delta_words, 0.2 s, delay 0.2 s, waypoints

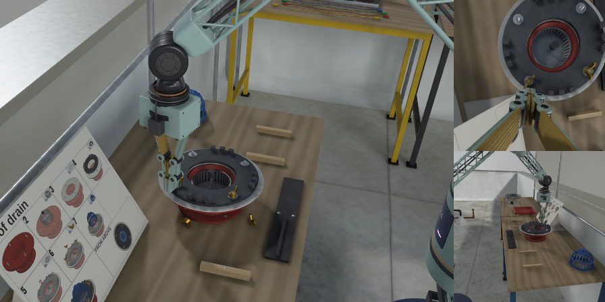R -95 803 1059, 1 100 0, 86 -1 -51, 0. Base. Camera 931, 3 55 83, 100 -5 0

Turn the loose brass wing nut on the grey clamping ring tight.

R left 4 down 1 away 51 cw 10 tipleft 1 B499500500
